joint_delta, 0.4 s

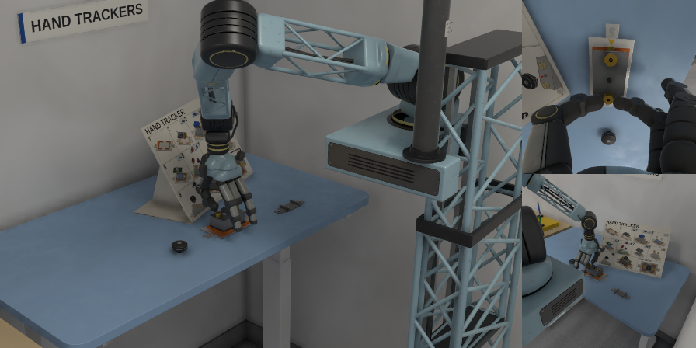R joints -67 71 -56 122 90 52 133, 552 182 911, 0 0 -100, -100 4 0, 15, tips 0 -21 159, 30 96 176, 0 17 161, -30 96 176. Torso joints 693. Base. Camera -759 1564 1791, 60 -71 -38, -77 -64 0

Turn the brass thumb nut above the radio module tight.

R501498501501498498120506t500498499i500527483m500504499r500528483 B500500500
